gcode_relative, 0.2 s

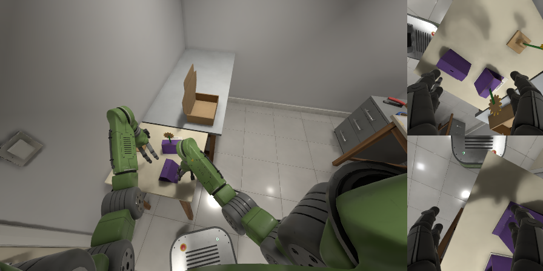R 447 -18 62, -1 -2 -100, -4 100 -2, 126, tips 18 -74 147, 18 74 146, -18 74 146, -18 -74 147. L 569 179 187, 6 -13 -99, 96 29 2, 126, tips 18 73 147, 18 -72 146, -18 -72 146, -18 72 146. Base. Camera 106 -14 849, 59 -12 -80, -20 -98 0

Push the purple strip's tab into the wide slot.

T1 G91 G1 X0.8 Y3.8 Z-13.9 A-0.8 B0.2 C-10.4 S126.1
T2 G91 G1 X-24.8 Y-20.2 Z-23.1 A-0.8 B0.3 C-10.6 S126.0
